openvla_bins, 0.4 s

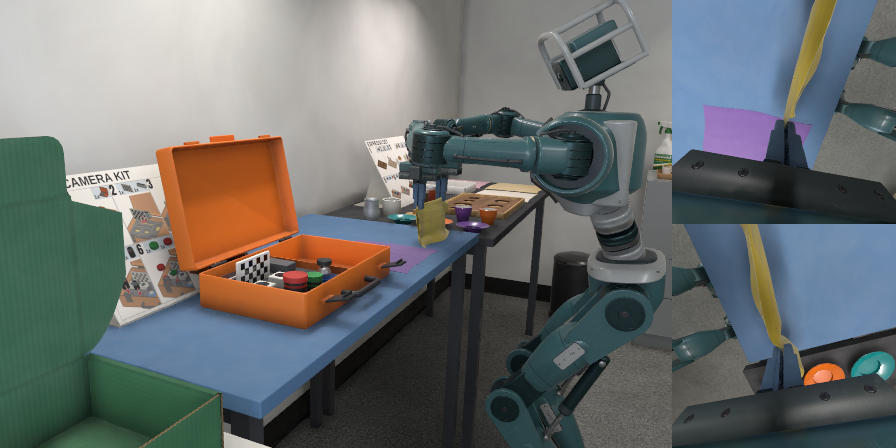R 326 -84 1822, -1 98 22, -86 -12 49, 2. L 237 -55 1678, 0 98 20, 87 10 -49, 2. Base. Camera 417, 1 -98 -21

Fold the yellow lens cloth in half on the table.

140 101 115 128 128 128 8 141 101 115 128 128 128 8 128 128 128
